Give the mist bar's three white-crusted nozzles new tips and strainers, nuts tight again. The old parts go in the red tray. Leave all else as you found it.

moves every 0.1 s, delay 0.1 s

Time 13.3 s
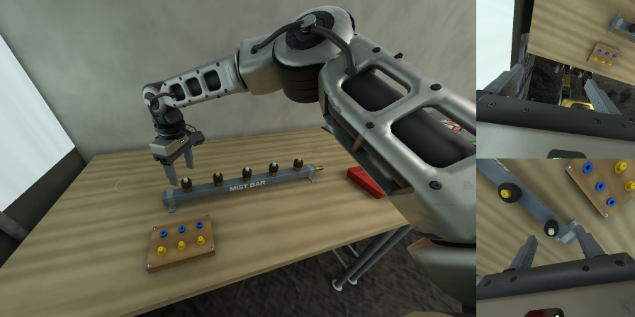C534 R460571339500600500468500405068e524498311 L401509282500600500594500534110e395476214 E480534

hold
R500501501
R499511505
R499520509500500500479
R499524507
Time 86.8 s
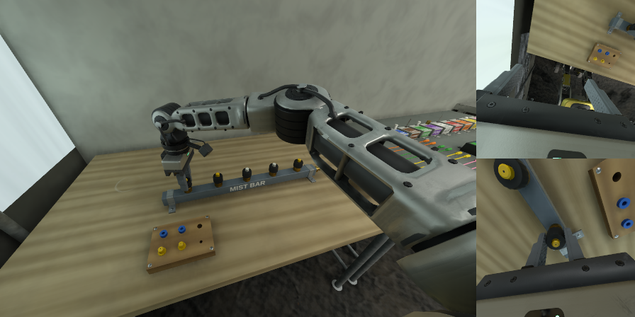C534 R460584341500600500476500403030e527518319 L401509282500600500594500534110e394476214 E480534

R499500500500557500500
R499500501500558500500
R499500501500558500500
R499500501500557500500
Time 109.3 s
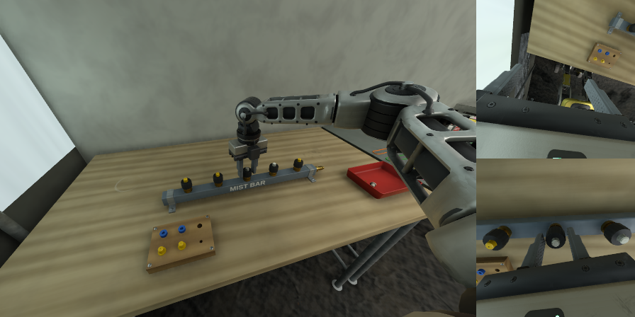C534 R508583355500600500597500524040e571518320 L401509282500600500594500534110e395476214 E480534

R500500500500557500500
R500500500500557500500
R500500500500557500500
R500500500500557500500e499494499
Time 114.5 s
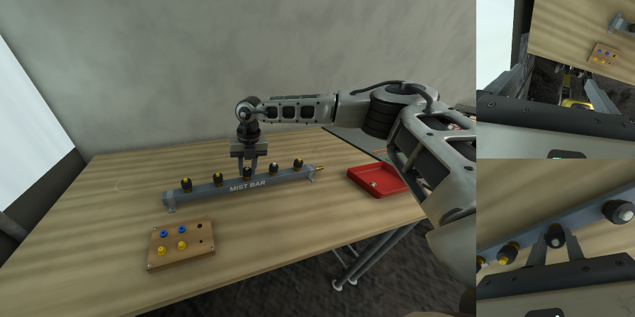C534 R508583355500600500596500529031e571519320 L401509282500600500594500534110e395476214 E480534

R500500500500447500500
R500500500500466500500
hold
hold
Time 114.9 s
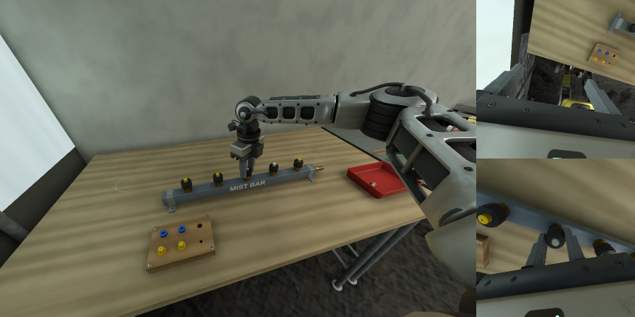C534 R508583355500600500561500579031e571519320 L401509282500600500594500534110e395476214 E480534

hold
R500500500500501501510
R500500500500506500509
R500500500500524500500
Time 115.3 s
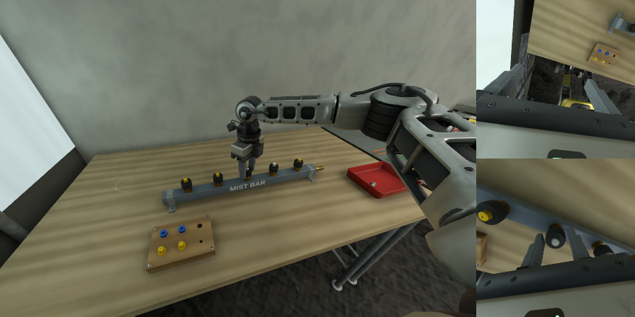C534 R508583355500600500564500577041e571519320 L401509282500600500594500534110e395476214 E480534

R500500500500542500500
R500500500500553500500e500495499
R500500500500556500500
R500499500500557500500
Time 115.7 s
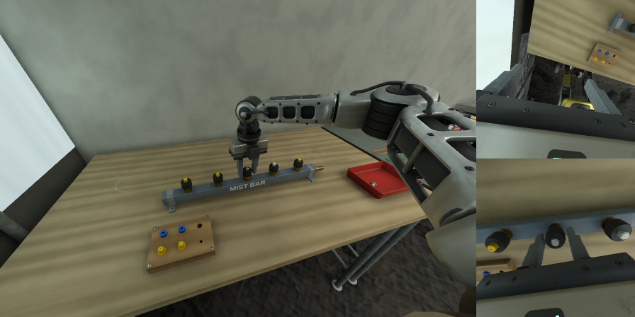C534 R508583355500600500598500518040e571518320 L401509282500600500594500534110e395476214 E480534

R500499500500558500500
R500500500500558500500e500495499
R500500500500557500500
R500500500500557500500
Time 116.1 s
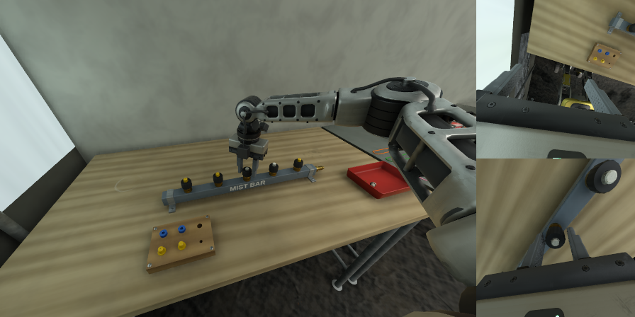C534 R508583355500600500579500438040e570516320 L401509282500600500594500534110e395476214 E480534

R499500500500557500500
R500500500500557500500e499494499
R500500500500557500500
R500500500500558500500
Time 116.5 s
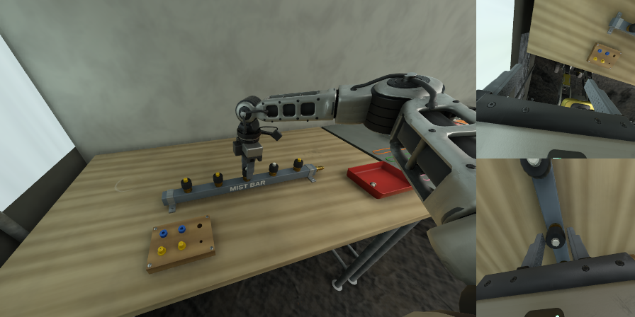C534 R508583355500600500507500400040e570515320 L401509282500600500594500534110e395476214 E480534

R500500500500558500500
R500500500500557500500e498493499
R500500500500557500500
R500500500500557500500
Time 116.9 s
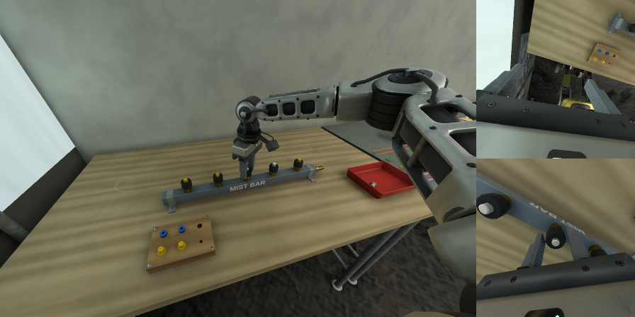C534 R508583355500600500431500428040e569512319 L401509282500600500594500534110e395476214 E480534

R500500500500557500500
R500500500500557500500
R500500500500558500500e496492499
R500500500500558500500
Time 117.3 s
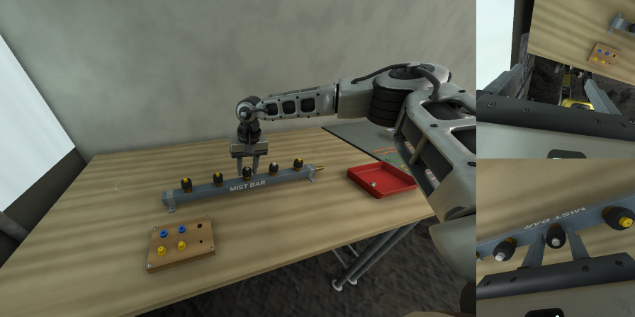C534 R508583355500600500400500503040e569510319 L401509282500600500594500534110e395476214 E480534

R500500500500557500500
R500500500500557500500
R500500500500557500500
R500500500499557500500
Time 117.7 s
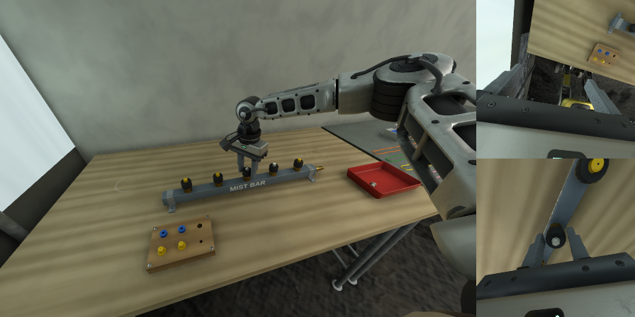C534 R508583355500600500435499576040e567508318 L401509282500600500594500534110e395476214 E480534

R500500500499557500500e494490498
R500499500500558500500
R500499500500554500500
R500500500500534500500
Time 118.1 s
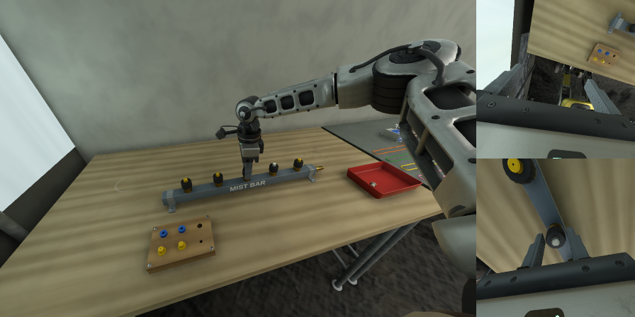C534 R508583355500600500512500599040e566504318 L401509282500600500594500534110e395476214 E480534

R500501500500509500481
R500500500500479500500
R500500500500456500500
R500500500500445500500
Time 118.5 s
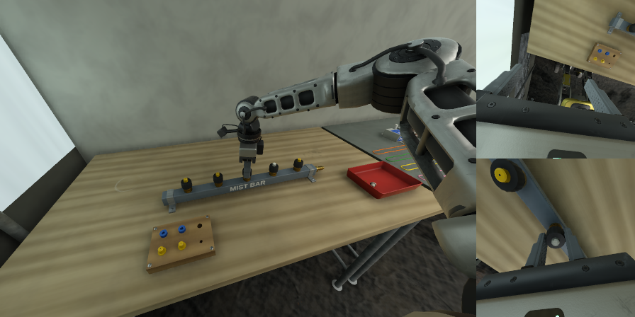C534 R508583355500600500491500600030e566505318 L401509282500600500594500534110e395476214 E480534

R500500500500442500500
R500500500500442500500
R500500500500442500500
R500500500500443500500e501504501
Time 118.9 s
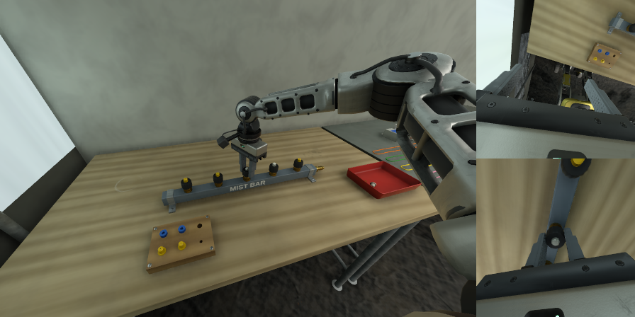C534 R508583355500600500420500560030e568509319 L401509282500600500594500534110e395476214 E480534

R500500500500443500500
R500500500501443500500
R500500500500442500500
R500500500500442500500
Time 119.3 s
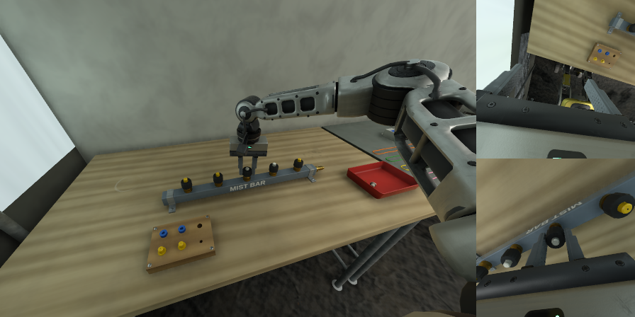C534 R508583355500600500402500481030e569511319 L401509282500600500594500534110e395476214 E480534

R500500500500443500500
R500500500500443500500e502503500
R501500500500442500500
R501500500500442500500
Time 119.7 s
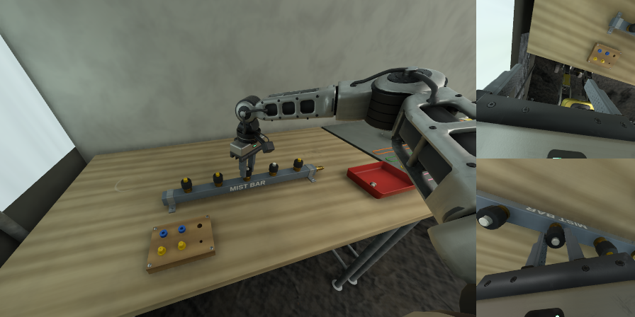C534 R508583355500600500449500414030e569513319 L401509282500600500594500534110e395476214 E480534

R501500500500443500500
R501500500500443500500e501502500
R501500500500443500500
R501500500500442500500
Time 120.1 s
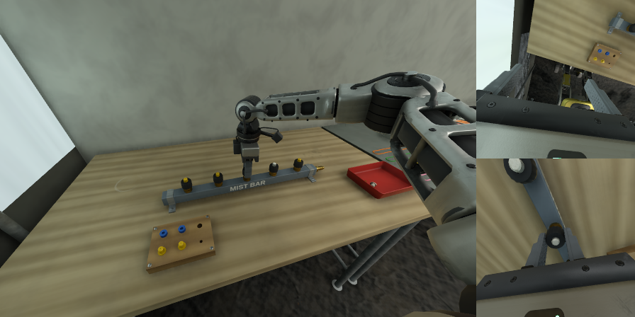C534 R508582355500600500529500404030e570515320 L401509282500600500594500534110e395476214 E480534

R501500500500442500500
R501500500500443500500
R500500500500443500500e501502500
R500500500500443500500
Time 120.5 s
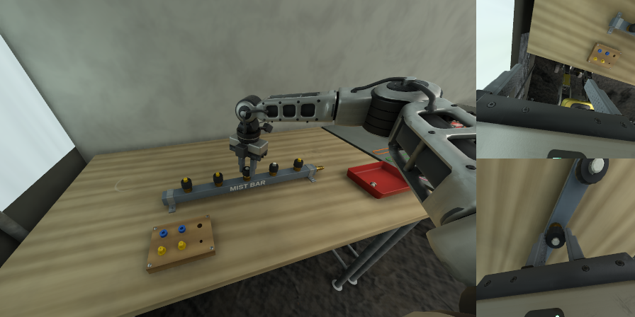C534 R508582355500600500591500458030e570517320 L401508282500600500594500534110e395476214 E480534

R500500500500442500500
R501500500500442500500
R500500500500443500500
R500500500500443500500e501502500
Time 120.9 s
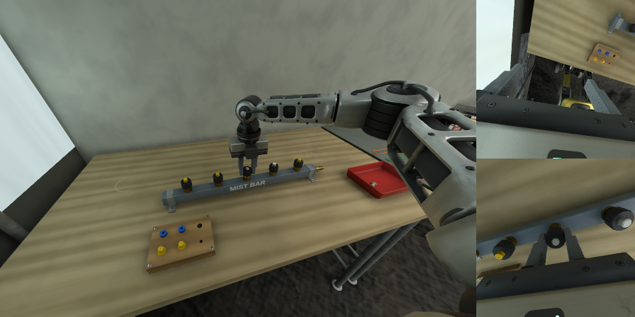C534 R508582355500600500592500539030e571519320 L401509282500600500594500534110e395476214 E480534

R500500500500446500500
R500500500500465500500
hold
hold
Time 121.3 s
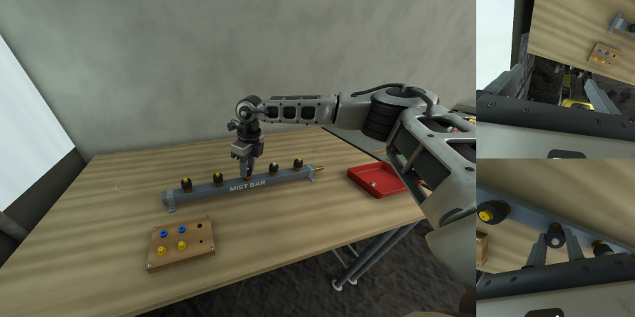C534 R508582355500600500561500579030e571520320 L401509282500600500594500534110e395476214 E480534

hold
R500500500500502500510
R500500500500506500500
R500500500500524500500
R500500500500542500500e498495500
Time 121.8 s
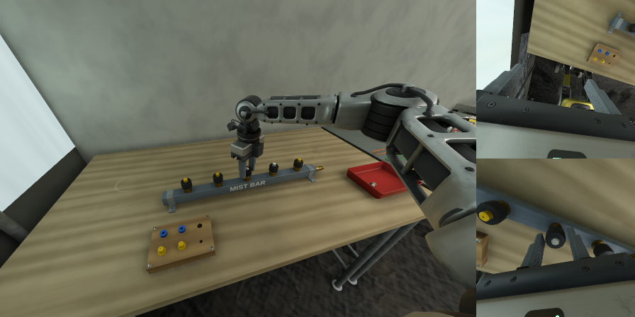C534 R508582355500600500567500575040e571519320 L401509282500600500594500534110e395476214 E480534

R500500500500553500500
R500499500500556500500
R500500500500557500500
R500500500500557500500
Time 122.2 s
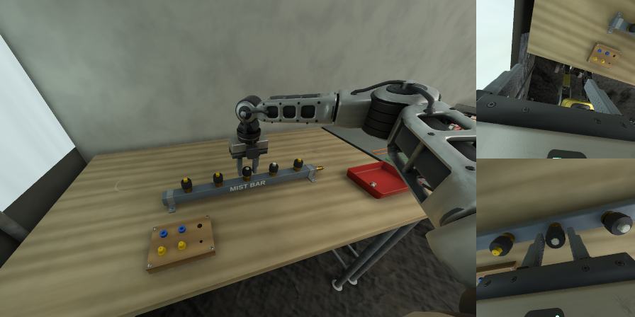C534 R508582355500600500600500507040e571518320 L401509282500600500594500534110e395476214 E480534

R500500500500558500500e499494499
R500500500500558500500
R500500500500557500500
R500500500500557500500
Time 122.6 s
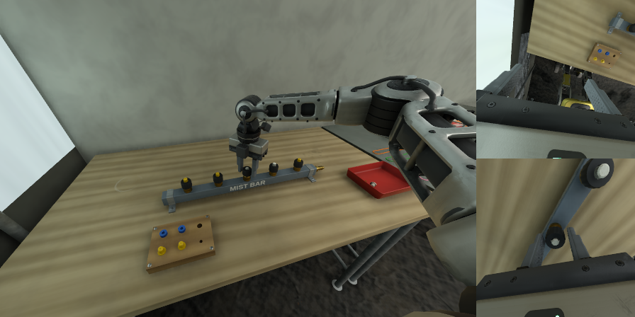C534 R508582355500600500572500431040e570516320 L401508282500600500594500534110e395476214 E480534

R500500500500557500500e499494499
R500500500500557500500
R499500500501558500500
R500500500500558500500
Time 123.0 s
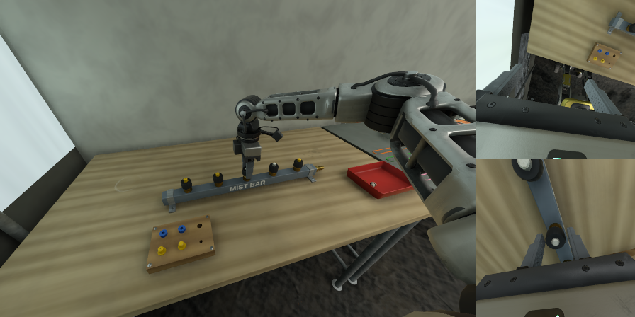C534 R508582355500600500497500400040e570514320 L401508282500600500594500534110e395476214 E480534

R500500500500557500500
R500500500500557500500e498493499
R500500500500557500500
R500499500500557500500
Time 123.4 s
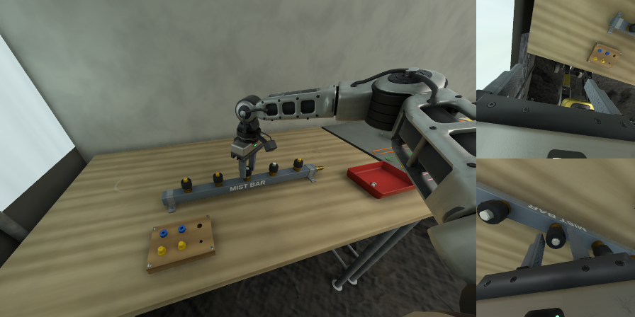C534 R508582355500600500424500435040e569512319 L401509282500600500594500534110e395476214 E480534

R500500500500558500500
R500500500500558500500
R500500500500557500500e497491498
R500500500500557500500
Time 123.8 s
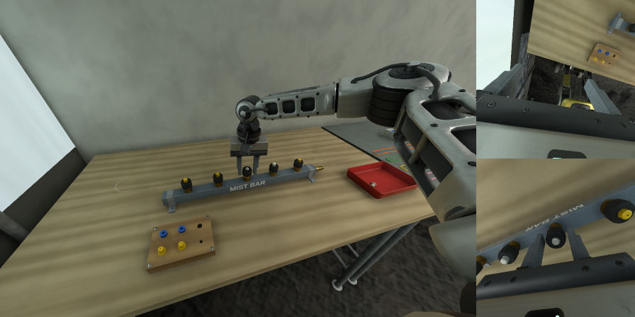C534 R508582355500600500401500514040e568510319 L401509282500600500594500534110e395476214 E480534

R500500500500557500500
R500500500500557500500
R500500500500557500500
R500500500500558500500
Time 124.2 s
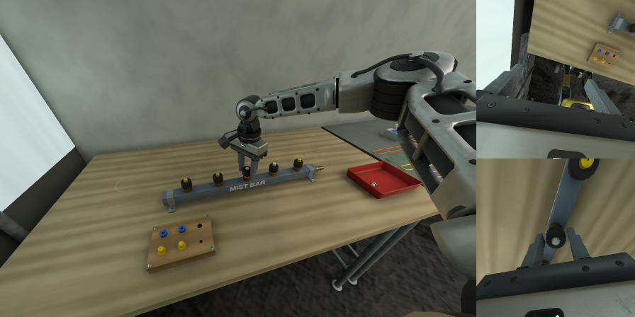C534 R508582355500600500443500582040e567507318 L401508282500600500594500534110e395476214 E480534

R500500500500558500500e494490498
R500500500500554500500
R500499500500534500500
R500500500499509500480
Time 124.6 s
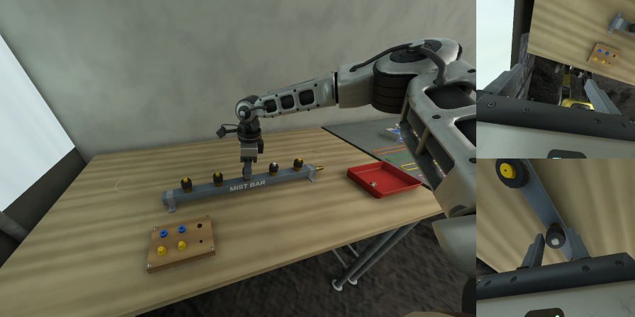C534 R508582355500600501518499598040e566504317 L401509282500600500594500534110e395476214 E480534

R500500500499479500500
R500500500500455500500
R500500500500444500500
R500500500500443500500
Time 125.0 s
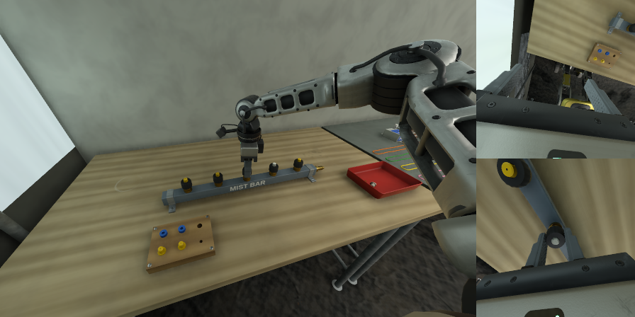C534 R508582355500600500480500598030e567506318 L401509282500600500594500534110e395476214 E480534

R500500500500443500500
R500500500500442500500e502505501
R500500500500442500500
R500500500500443500500
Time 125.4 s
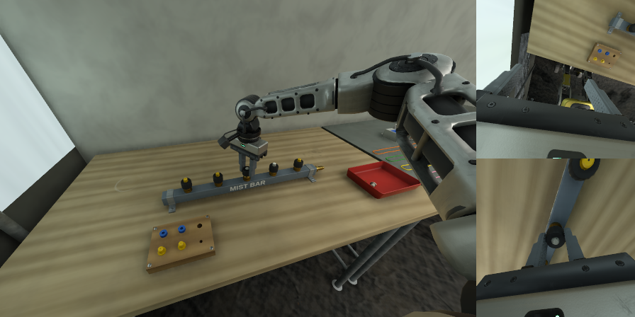C534 R508582355500600500414500551030e568509319 L401508282500600500594500534110e395476214 E480534

R500500499500443500500
R500500499500442500500
R500500499500442500500e502505501
R500500499500443500500
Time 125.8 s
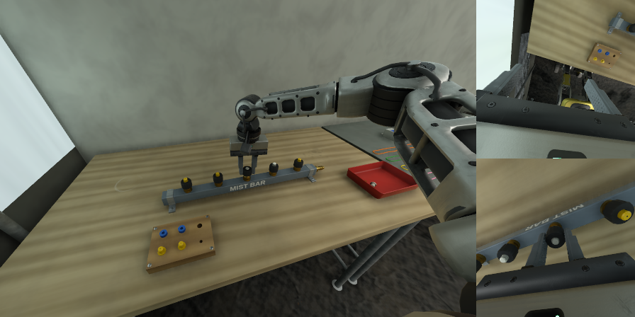C534 R508582355500600500405500470030e569512319 L401508282500600500594500534110e395476214 E480534

R500500500500443500500
R501500500500443500500
R501500500500442500500e502502500
R501500500500442500500
